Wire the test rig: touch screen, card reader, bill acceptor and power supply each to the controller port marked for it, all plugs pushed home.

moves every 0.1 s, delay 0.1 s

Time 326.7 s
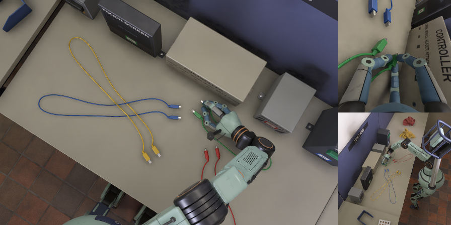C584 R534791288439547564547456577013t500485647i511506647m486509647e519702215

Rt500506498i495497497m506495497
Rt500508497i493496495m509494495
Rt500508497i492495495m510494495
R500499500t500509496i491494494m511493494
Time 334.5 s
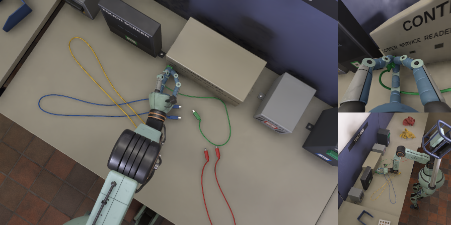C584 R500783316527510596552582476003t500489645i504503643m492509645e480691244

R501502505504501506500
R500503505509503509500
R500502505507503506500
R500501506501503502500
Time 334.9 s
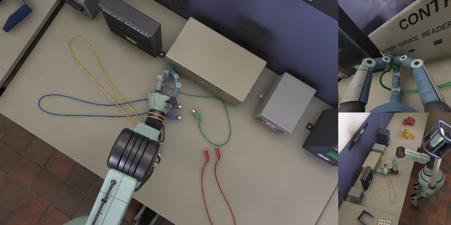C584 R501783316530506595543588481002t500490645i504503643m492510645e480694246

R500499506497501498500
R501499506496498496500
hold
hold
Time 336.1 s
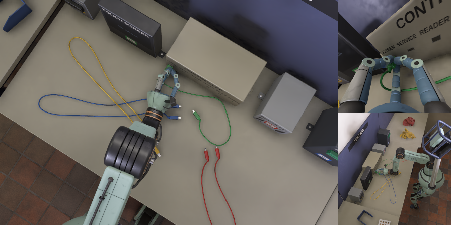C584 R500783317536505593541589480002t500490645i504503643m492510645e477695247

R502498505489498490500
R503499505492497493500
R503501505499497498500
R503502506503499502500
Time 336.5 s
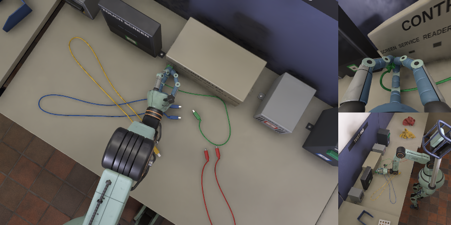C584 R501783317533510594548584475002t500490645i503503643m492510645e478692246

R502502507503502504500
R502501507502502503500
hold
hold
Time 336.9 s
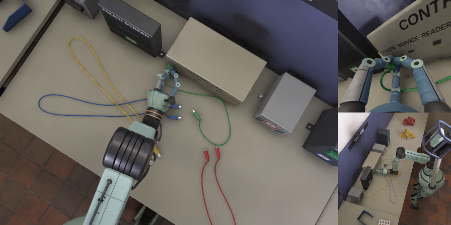C584 R501783317534508594545587477002t500490644i503503643m492510645e477693246

R502501505498500498500
R502500504497500497500
R503500504497499498500
R503501505499499500500
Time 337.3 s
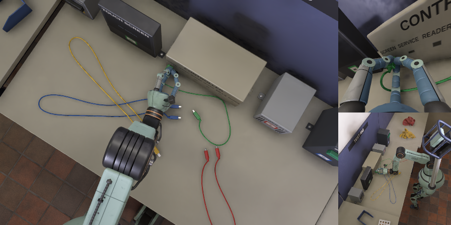C584 R501783317533510594547585475002t500490644i503503643m492510645e478692246

R503502506503500504500
R503503506506501507500
R502502507504502505500
R502501507500503501500
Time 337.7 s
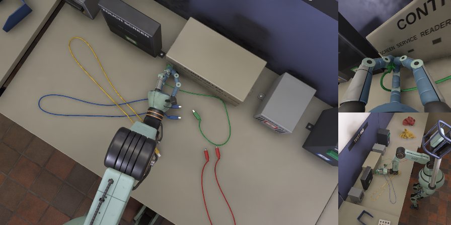C584 R501783317534507594540589479002t500490644i503503643m492510645e478694246

R503500507498501498500
R503500506497499497500
hold
R502501506
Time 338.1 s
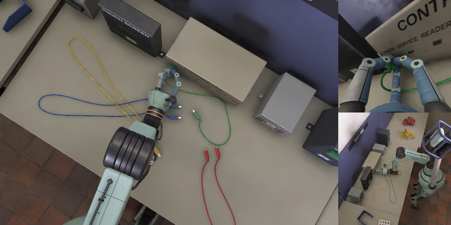C584 R502783318534508594543587477002t500490644i503503642m492510645e478693246

hold
hold
R502500505499502500500t500531476i469480465m536473460
R502500505499504500500t500533474i467479461m538473456
R502500506499505500500m538472456
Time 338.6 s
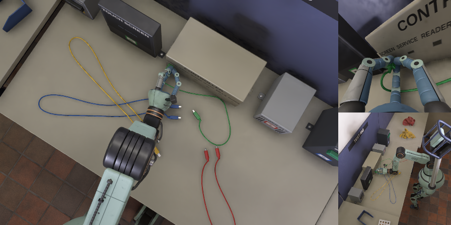C584 R502783318536509593542587475001t500491644i503503642m492510645e477692246

R502500508499504500500t500533474
R502500508
R503501509501499499500
R504501509501498499500
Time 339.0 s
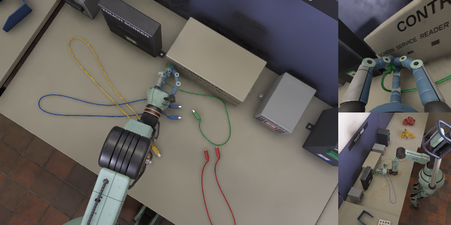C584 R502783318539510592541587473001t500491644i502503642m493511645e476692247

R503501509499498500500
Rt500528477i468483464m528472462
R499504507499501500500
Rt500491505i508506506m492492505
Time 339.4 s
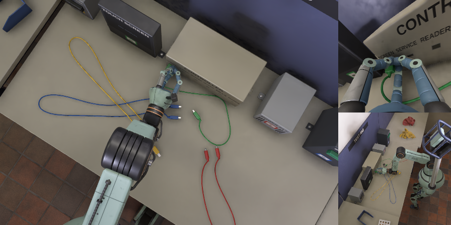C584 R503782319537509592542587474000t500494642i502499640m502511642e476692246

hold
Ri508507506m493492504
Rt500502500i495501499m502489497
Rt500516490i476490482m519479480
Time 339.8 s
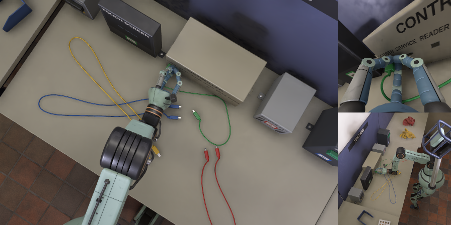C584 R503783319538509592542587474002t500490644i507500644m501510645e476692247

Rt500528478i464483463m531472460
Rt500531475i462483457m532471454
R501502506499500501500i462484459m529472458
Rt500529477m526473460
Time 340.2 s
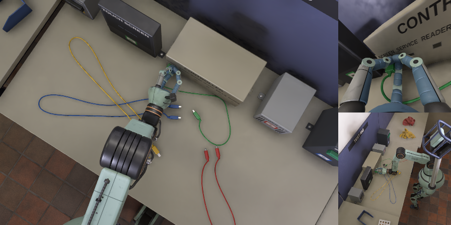C584 R503782319538509592541587474001t500493642i508497642m507507641e476692247

Rm526474461
R500501503
R500500501500500499500t500528478i462485461m526475462
R500500500t500521486i469489474m519479474
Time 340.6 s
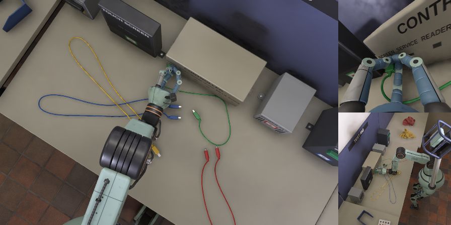C584 R503782319538509592542587474002t500493642i508496642m508507640e476692247

Rt500503498i489501494m499491495
Rt500490504i506511503m480502505
Rt500489504i509512504m476504506
Ri509509504
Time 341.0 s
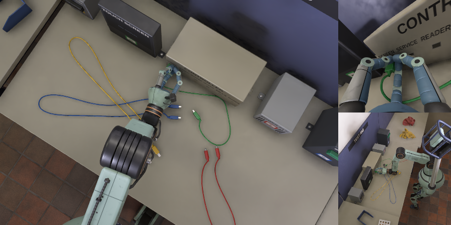C584 R503782319538509592542587474007t500488644i510502643m497511643e476692247

Rt500492504i507509504m484501505
Rt500493503i507508504m488498503
R501500501i507508504m493497501
R501499494t500493503i508508504m500498500
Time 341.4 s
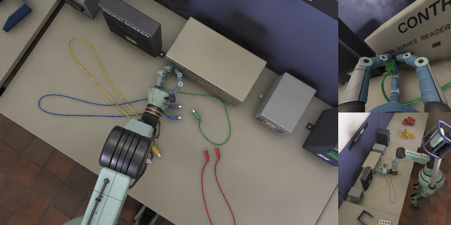C584 R502782318538509592542587474021t500482646i513507645m480511648e476692247

R500497484500500501500t500495502m503499499
R498491474501503502500t500501500m504499499
R495486469501506503500t500503498i499498499m504499498
R492486473502513506500i497497498m504497498
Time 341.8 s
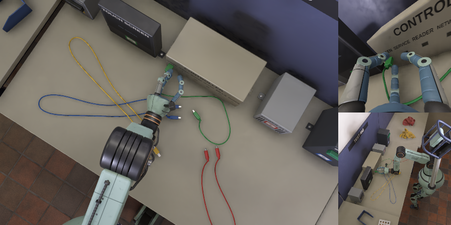C584 R501778307544510589537589472026t500480647i519512648m483510646e475687245

R491489478503519510500t500499499i499498498m500500499
R489492482504522511500m498501500
R488496483503523511500i501500500
R488498484503524511500m498501501
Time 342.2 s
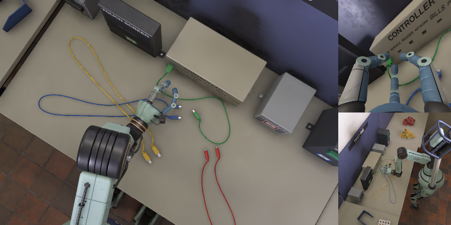C584 R498775299565514575516594469026t500478647i519511646m482510646e461681247

R489499485504524511500
R489500486504523511500
R489500486503523511500
R489500485503524511500
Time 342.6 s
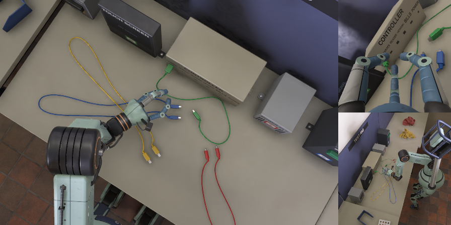C584 R494775292583523550490596473027t500478647i519511647m481511647e447676247

R489500486504524512500
R489502485504523512500
R490503484503523512500
R494507485503522511500
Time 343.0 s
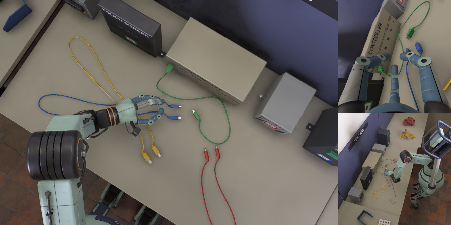C584 R490776284591536521466593486027t500478647i519511647m481511647e441672244

R499511487503519510500
R505514492502514507500
R509514497501509505500
R508510499500505503500
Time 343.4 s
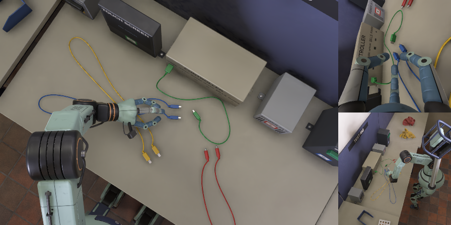C584 R491782280589546503454589498027t500478647i519511647m481511647e443674245

R504504499500502501500
R501501500
hold
hold
hold
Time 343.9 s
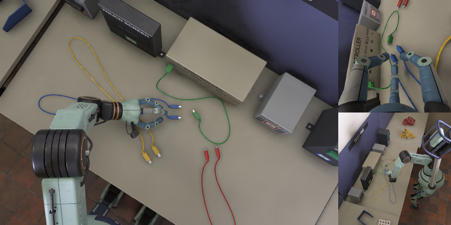C584 R492783279588547501453588499027t500478647i519511647m481511647e444674246

hold
R508505497500498500500
R517509495500495500500
R522513495500494500500
R520515496500495500500
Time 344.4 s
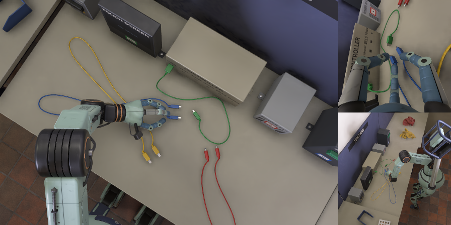C584 R497786278588547506453588497028t500478647i519511647m481511647e448676246

R515515497500497500500
R509512498
R504508499
hold
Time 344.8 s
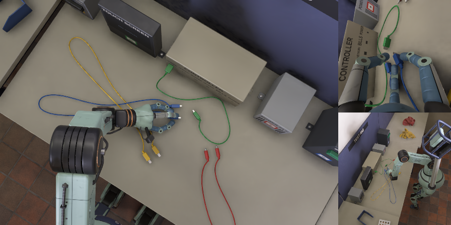C584 R502791277588547509453588495025t500478647i519508646m481508646e451679248

Rt500505500i496500500m505500500
hold
Rt500505500i496501501
Rt500505500i496501501m505501501
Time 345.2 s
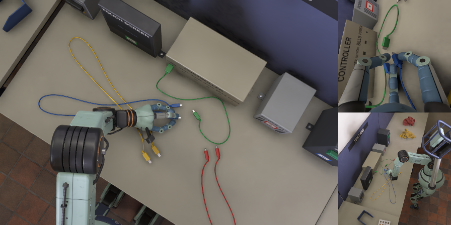C584 R503792277588547509453588495017t500483647i516506646m485505646e451680248

Rt500505500i495501501m505501501
Rt500505500i495500500m505500500
Rt500505500i494499500m506499500
Rt500505500i499502500m502502500
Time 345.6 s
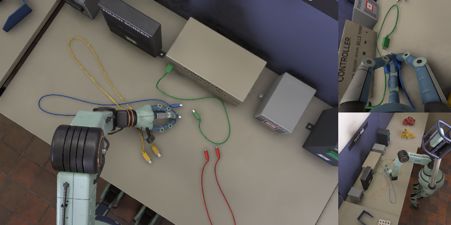C584 R503792277588547509453588495010t500488647i513505647m488505647e451680248

Rt500502499i495499498m505500498
Rt500507496i488496494m511496494
Rt500511493i482492490m517492490
Rt500512493i481492489m518492489
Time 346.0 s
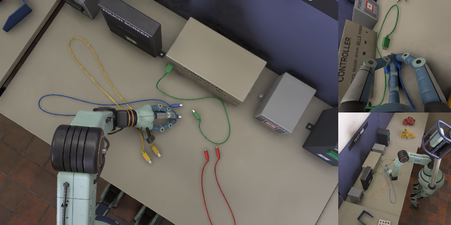C584 R503792277588547509454588495006t500491646i512504647m489504647e451680248

R500496500i482492489
R500490500
R500482501
R500475501t500510495
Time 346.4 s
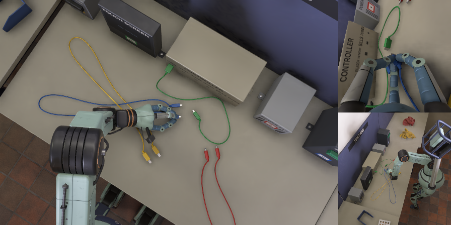C584 R503786278588547509453588495006t500491645i512504647m489504646e451676246

R500478500
R500489499
hold
hold
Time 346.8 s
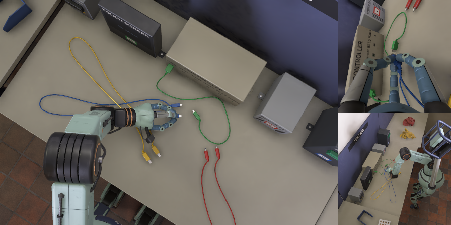C584 R503782277588547509453588495006t500491646i512504647m489504646e451671244

hold
R510493496498498499500t500514492i476489484m523489484
R521485491495496497500t500515491i475489483m525489483
R532478485491494495500i475489482
R538475482488493493500
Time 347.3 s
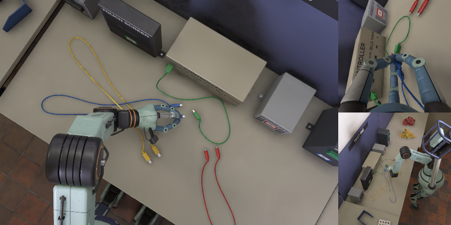C584 R509778275589545510456589489005t500492645i512504647m490504646e456667240

R544476479486491491500
R548479478485490490500
R550484477484489489500
R551490476482488489500
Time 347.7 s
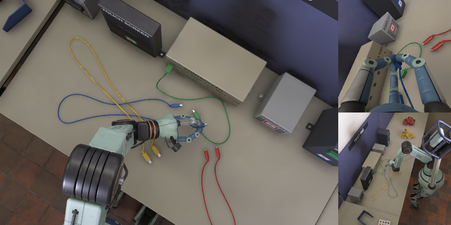C584 R529767266593535514472589464005t500492645i511504646m489504646e469662234

R552495475481487488500
R552499475481487488500
R553501474481487488500
R553501474481487488500
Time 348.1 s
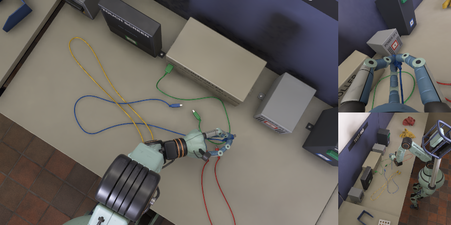C584 R552765256594524524496577437005t500492645i511504646m489504646e488666227

R552501475480486487500t500516490i475488483m525488483
R552501475480486487500
R553501474481487488500
R554501475481487488500
